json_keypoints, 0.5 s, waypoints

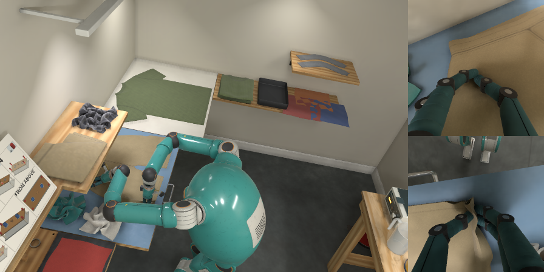R 358 82 818, 1 -3 -100, -24 97 -3, 0, tips 0 -12 145, 12 3 147, -12 5 147. L 690 101 817, 73 6 -68, -10 -98 -19, 11, tips 0 5 146, 12 -4 148, -12 -42 147. Base. Camera -289 1105 2351, 28 -71 -64, -88 -46 13
{"right": {"points": [356.9, 85.9, 937.5, 360.0, 72.4, 817.9, 355.1, 91.8, 817.2], "thumb": [0.0, -11.8, 145.2], "index": [11.5, 3.3, 147.4], "middle": [-11.5, 5.0, 146.8]}, "left": {"points": [603.2, 93.9, 898.8, 688.9, 86.1, 813.8, 692.0, 116.2, 819.7], "thumb": [0.0, 5.1, 145.8], "index": [11.5, -3.6, 147.7], "middle": [-11.5, -42.1, 146.6]}, "base": [0.0, 0.0, 0.000]}

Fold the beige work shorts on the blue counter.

{"right": {"points": [357.2, 85.5, 934.0, 360.2, 71.7, 814.5, 355.3, 91.1, 813.8], "thumb": [0.0, 10.8, 133.3], "index": [11.5, -17.7, 136.4], "middle": [-11.5, -13.0, 137.1]}, "left": {"points": [604.2, 95.0, 896.3, 690.3, 93.0, 812.0, 692.2, 112.5, 815.9], "thumb": [0.0, -18.5, 131.6], "index": [11.5, 17.2, 136.7], "middle": [-11.5, -19.8, 143.2]}, "base": [-0.8, 0.0, 0.000]}
